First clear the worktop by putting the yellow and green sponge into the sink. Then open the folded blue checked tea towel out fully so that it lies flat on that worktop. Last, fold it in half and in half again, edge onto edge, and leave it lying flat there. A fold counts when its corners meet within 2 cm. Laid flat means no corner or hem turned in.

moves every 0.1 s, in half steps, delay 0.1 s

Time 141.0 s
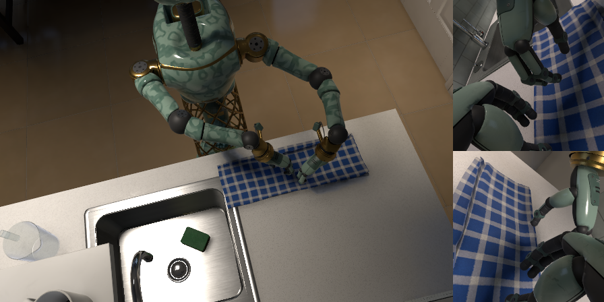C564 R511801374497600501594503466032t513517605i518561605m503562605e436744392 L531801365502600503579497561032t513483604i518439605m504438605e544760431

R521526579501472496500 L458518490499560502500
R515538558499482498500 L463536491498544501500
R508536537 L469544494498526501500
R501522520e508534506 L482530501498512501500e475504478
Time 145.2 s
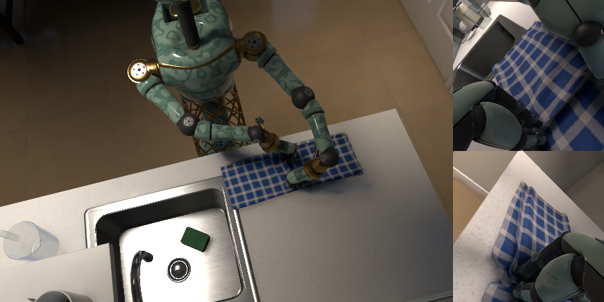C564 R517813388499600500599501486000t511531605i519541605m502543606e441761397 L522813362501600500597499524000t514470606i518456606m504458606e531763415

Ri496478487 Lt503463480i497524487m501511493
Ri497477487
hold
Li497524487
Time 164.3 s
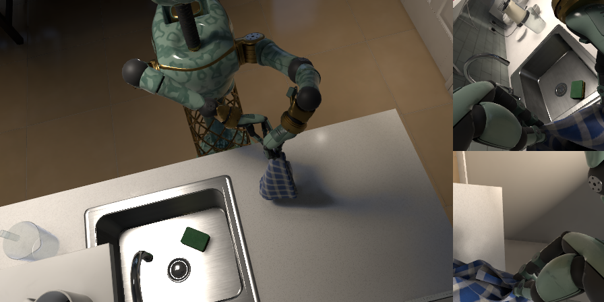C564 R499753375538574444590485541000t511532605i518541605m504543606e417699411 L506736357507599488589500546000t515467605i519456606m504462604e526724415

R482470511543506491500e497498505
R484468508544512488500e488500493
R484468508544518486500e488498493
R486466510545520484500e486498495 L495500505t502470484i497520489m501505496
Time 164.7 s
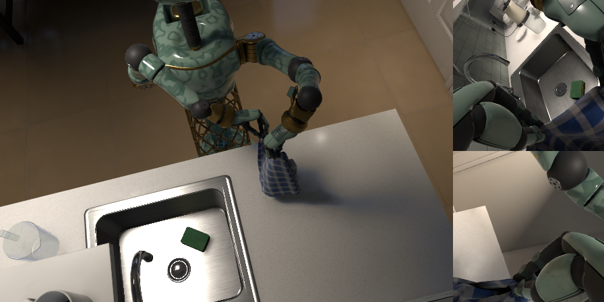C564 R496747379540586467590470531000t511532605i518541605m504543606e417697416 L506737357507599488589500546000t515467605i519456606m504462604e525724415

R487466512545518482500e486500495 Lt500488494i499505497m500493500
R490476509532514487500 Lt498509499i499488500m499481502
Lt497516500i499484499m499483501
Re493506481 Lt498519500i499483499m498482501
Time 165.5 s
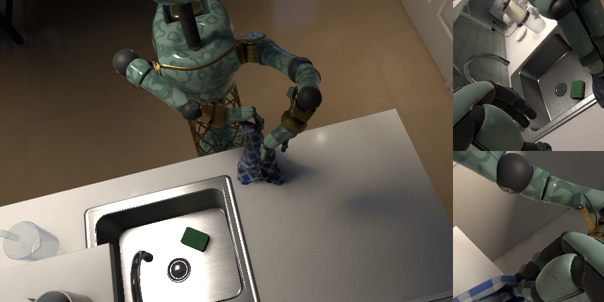C564 R494740381547588489588453506000t511532605i518541605m504543606e409697412 L506737357507599488589500546031t513483604i518439605m503439605e526724415

R495496503e484518471 L502500508498498501500t500503500i500496500m500496500
R492484502504506491500e477516475 L531498515491488505500t500504500i500495500m500495500
R487468499509512481500 L560498521486478508500
R485462500511512478500 L570502531491468513500
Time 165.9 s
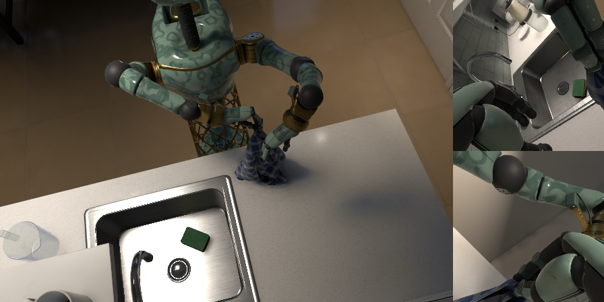C564 R493738380550586489587450503000t511532605i518541605m504543606e404700406 L508736358506599485587502550035t513484604i518436605m503436605e530725417

R487462497509512479500 L566506536503460518500
R488458493507518480500 L556514541514454523500t500501500
R488454487505524478500 L549518543521450525500
R492450479498530478500 L549520545524450527500e527524538
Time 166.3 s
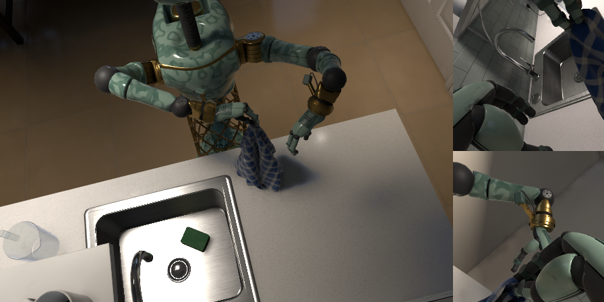C564 R492729379562578489577437490000t511532605i518541605m504543606e396702404 L524738365497599486567512573039t512486604i518435605m503434605e542730429

R499446473494536479500 L547520545524450529500
R502444470492540479500 L538518542521452532500
R504444470490540480500 L527516538514452536500
R507452471490540480500 L516514535508452537500
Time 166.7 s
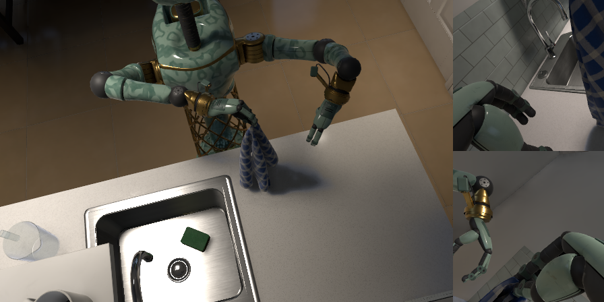C564 R492717372568567469561425474000t510532604i518541605m504543607e393705402 L533742375477597498532509594040t512487604i518435605m503434605e548735439

R509460471489542482500 L508510531506454540500
R512468468488544487500 L503510528505454542500
R514474465489544489500e568494505 L501510529503454543500
R515476465489544489500e574498505 L502512531503454541500
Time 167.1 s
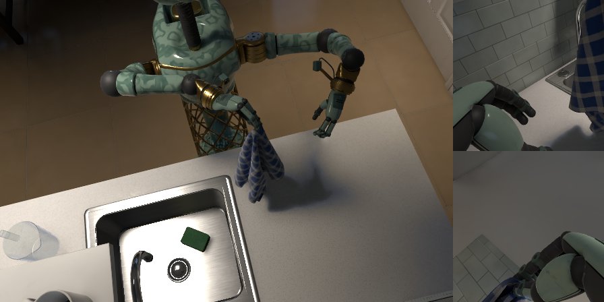C564 R495707363560554441539416463000t510533604i518540605m504543607e405703402 L536745382447584487488508599040t512487604i518434605m503434605e552743458

R514480467491540490500 L501510529504458538500
R506488482495526495500m501486491 L499506519502474524500
hold
hold
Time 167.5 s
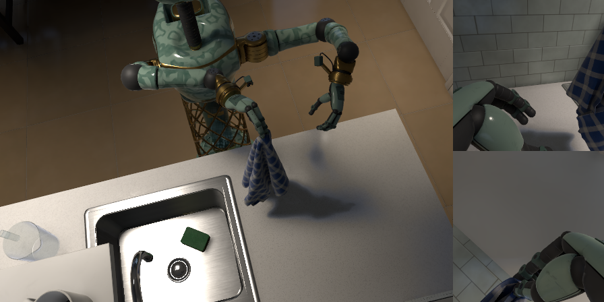C564 R498703357547548426525412459000t510533604i518540605m503544607e414703404 L537746386435571474463501593040t512487604i518434605m503434605e551745467

hold
hold
hold
R501500504
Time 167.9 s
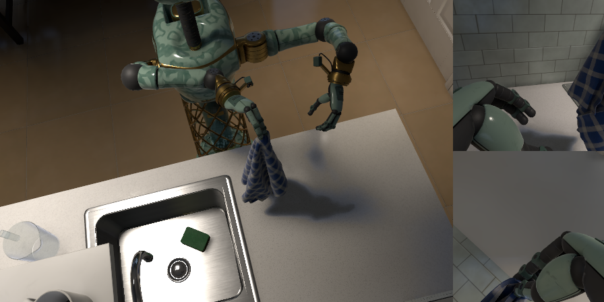C564 R497703356546548425525412459000t510533604i518540605m503543607e414703404 L536746386435571474463500593040t512487604i518434605m503434605e551745466

R503500503 L501498504
R501500502
R496500501499500498500
hold
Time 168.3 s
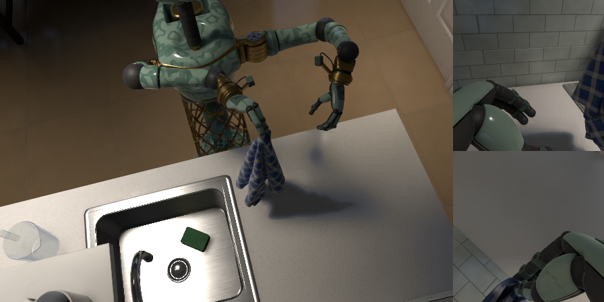C564 R499703357546548425525412460000t510533604i518540605m503543607e415703405 L537746386434571474463501593040t512487604i518434605m503434605e551745466

hold
hold
hold
hold
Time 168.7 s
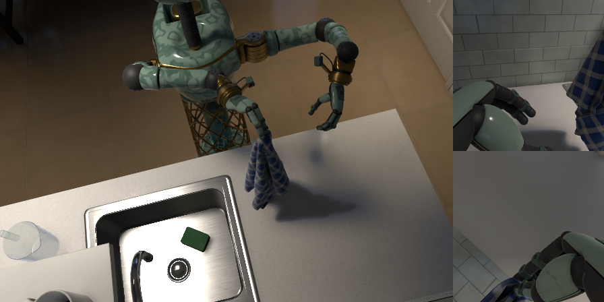C564 R498703356547547425525412460000t510533604i518540605m503543607e415703404 L536746386435571474463501593040t512487604i518434605m503434605e551745466

hold
hold
hold
hold
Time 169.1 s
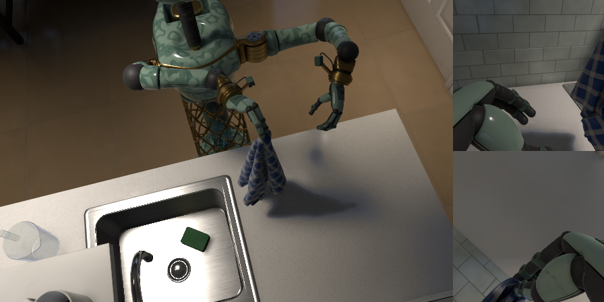C564 R499703357547547425525412460000t510533604i518540605m503543607e415703404 L537746386435571474463501593040t512487604i518434605m503434605e551745466

hold
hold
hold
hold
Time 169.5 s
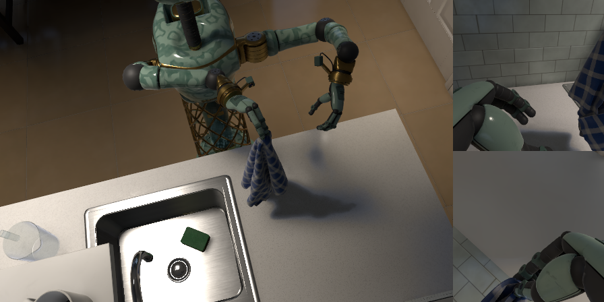C564 R498703356547547425525412460000t510533604i518540605m503543607e415703404 L537746386435571474463501593040t512487604i518434605m503434605e551745466

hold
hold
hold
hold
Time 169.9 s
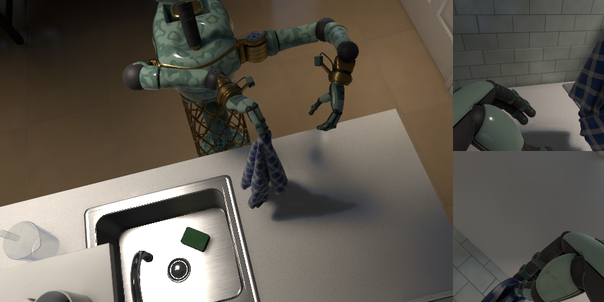C564 R499703357547547425525412460000t510533604i518540605m503544607e415703404 L537746386435571474463501593040t512487604i518434605m503434605e551745466

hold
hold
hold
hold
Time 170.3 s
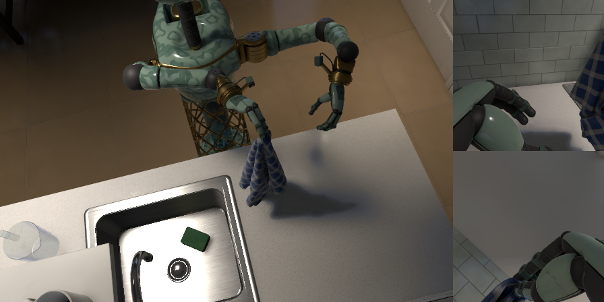C564 R498703356547547425525412460000t510533604i518540605m503544607e415703404 L537746386435571474463501593040t512487604i518434605m503434605e551745466

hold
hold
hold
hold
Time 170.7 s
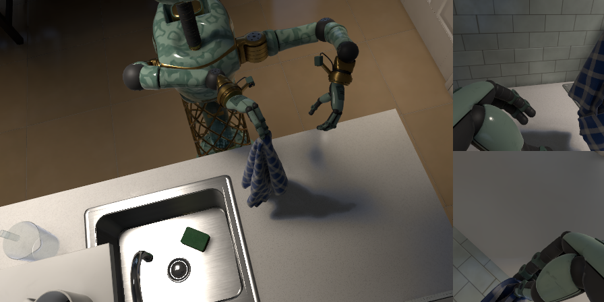C564 R498703356547547425525412460000t510533604i518540605m503544607e415703404 L537746386435571474463501593040t512487604i518434605m503434605e551745466

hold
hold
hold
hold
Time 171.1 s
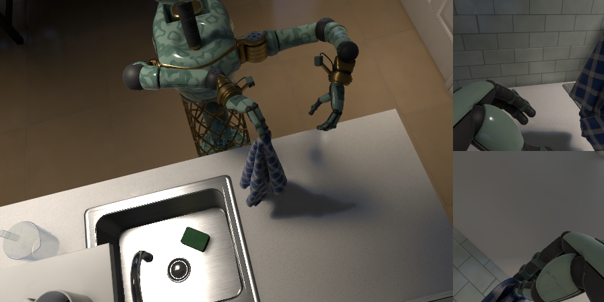C564 R498703356547547425525412460000t510533604i518540605m503544607e415703404 L537746386435571474463501593040t512487604i518434605m503434605e551745466

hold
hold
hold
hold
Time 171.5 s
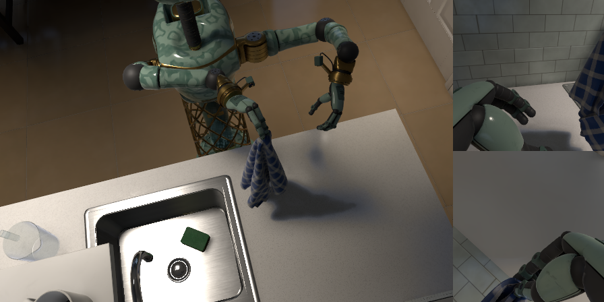C564 R498703356547547425525412460000t510533604i518540605m503544607e415703404 L537746386435571474463501593040t512487604i518434605m503434605e551745466

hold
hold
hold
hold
